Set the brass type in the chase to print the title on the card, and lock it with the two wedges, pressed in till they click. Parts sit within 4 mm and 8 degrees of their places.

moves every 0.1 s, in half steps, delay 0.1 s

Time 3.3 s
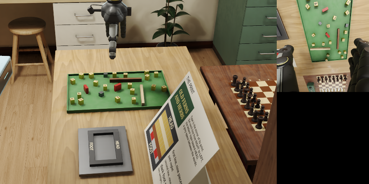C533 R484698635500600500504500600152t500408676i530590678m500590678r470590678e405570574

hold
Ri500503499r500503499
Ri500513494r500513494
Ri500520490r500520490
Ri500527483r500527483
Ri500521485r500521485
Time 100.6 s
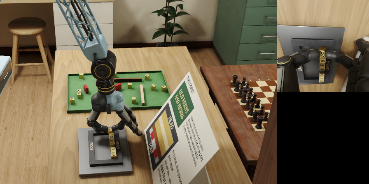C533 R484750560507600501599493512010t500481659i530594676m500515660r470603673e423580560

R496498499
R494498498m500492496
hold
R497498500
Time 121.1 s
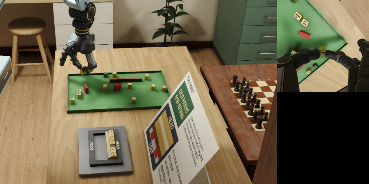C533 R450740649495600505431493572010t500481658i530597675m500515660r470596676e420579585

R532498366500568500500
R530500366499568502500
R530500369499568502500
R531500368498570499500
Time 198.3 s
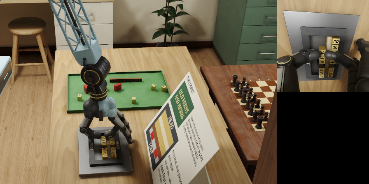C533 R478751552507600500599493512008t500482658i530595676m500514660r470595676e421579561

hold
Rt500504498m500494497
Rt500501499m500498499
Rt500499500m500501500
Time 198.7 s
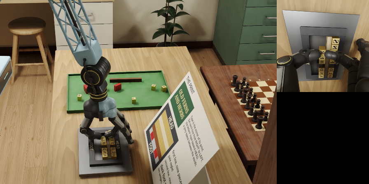C533 R478752552507600500599493512008t500482658i530595676m500514660r470595676e422579560

hold
Rt500498500m500501500
Rt500497500i500508496m500504500r500508496
Rt500496500i500517491m500505500r500517491
Rt500498500i500520487r500518489
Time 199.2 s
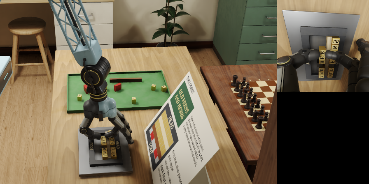C533 R478752552507600500599493512011t500481658i530597676m500515660r470597676e422579560

Rm500503500r500514491
Ri500509493r500509493
Rm500502500
R500490500r500503497
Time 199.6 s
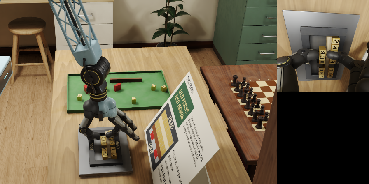C533 R478752552507600500599493512017t500478657i530616663m500519660r470618663e422579560

R502476501r500502498
R501458508502504501500i500502498r500506495
R499448520502512501500i500504497m500499500r500507494
R501456540500526500500i500504497r500508493
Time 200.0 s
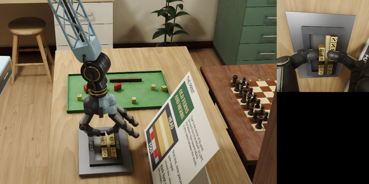C533 R479747552507600501599493511019t500478658i530619661m500520660r470615665e418576561

R504472558500536500500i500503497r500507494e478488552
R508484569499542502500r500507494e489496558
R512492567499546502500e498502563
R517498568500548500500r500505496e502508567
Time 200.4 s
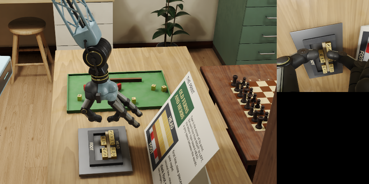C533 R479740563507600499599493486018t500478658i530623658m500519660r470620661e412573571

R521500569500550500500
R527500571500552500500i500501500
R534500572500556500500
R540500574500560500500
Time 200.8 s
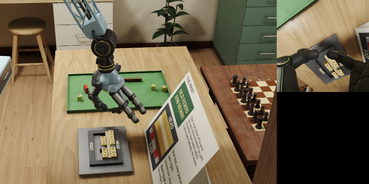C533 R484739578506600497587493451018t500478658i530625657m500519660r470624657e413575586

R552500579500568500500
R561500584498576499500
R571502587498582499500
R578502588500584497500
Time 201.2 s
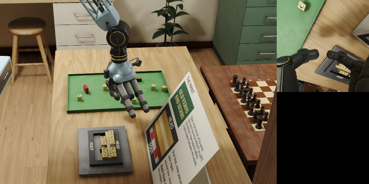C533 R494739595503600494552493415018t500478658i530625657m500519660r470625657e416583604

R583500584501584498500
R586500581501584498500
R584502580500582497500
R583502579500580497500
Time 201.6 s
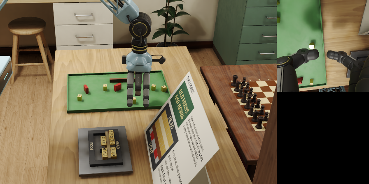C533 R511739613499600493491493401018t500478658i530625657m500519660r470625657e422597623

R580502579501578498500
R578506575501578498500
R570514573501574498500
R561522571501568498500
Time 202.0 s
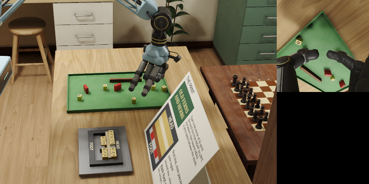C533 R528740630495600494437492423018t500478658i530625657m500519660r470625657e429615636

R546522554503552497500
R527518533503532497500
R511508512503514497500
R503502503501504498500
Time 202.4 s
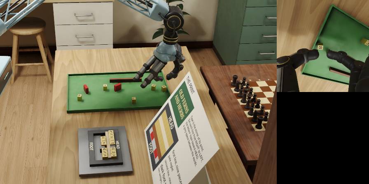C533 R538744643493600496412492452018t500478658i530625657m500519660r470625657e436629641

hold
hold
hold
hold
R500500497
